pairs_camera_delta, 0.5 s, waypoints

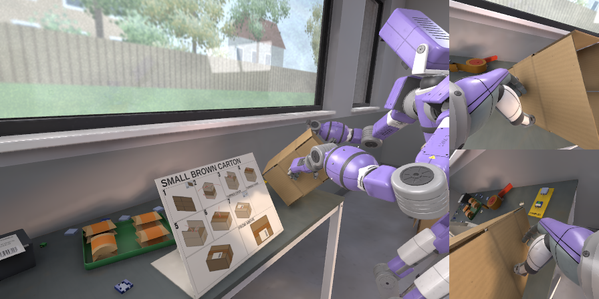R 392 41 1281, -7 65 -76, -80 42 43, 54, tips 14 13 125, 21 83 126, 4 82 126, -12 82 122. L 328 101 1003, 42 58 70, 79 15 -60, 54, tips 15 -12 124, 21 -80 125, 4 -82 126, -12 -83 122. Base. Camera 477, 2 -98 -22

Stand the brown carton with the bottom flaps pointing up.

R: position x=-16 y=+7 z=-24 rotation rx=-13.9 ry=+10.5 rz=-23.1 grip=+1 thumb thumb_x=+4 thumb_y=-1 thumb_z=+0 index index_x=+1 index_y=-2 index_z=+0 ring ring_x=+0 ring_y=+0 ring_z=+0 | L: position x=-15 y=+3 z=-14 rotation rx=+0.4 ry=-8.2 rz=-1.6 grip=+4 thumb thumb_x=+0 thumb_y=+0 thumb_z=+0 index index_x=+3 index_y=-7 index_z=+0 middle middle_x=+0 middle_y=+0 middle_z=+0 ring ring_x=+0 ring_y=+0 ring_z=+0 | base forward=+0 left=+0 turn_left=+0.0
